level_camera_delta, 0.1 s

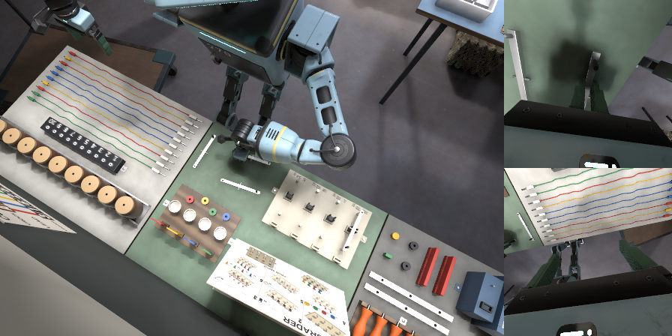R -492 726 636, 0 100 0, -88 0 48, 110. L -30 1081 402, 0 100 0, 35 0 94, 11. Base. Camera 1107, 0 95 31, 100 0 0

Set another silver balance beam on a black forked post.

R500500500 L527474476500492500489
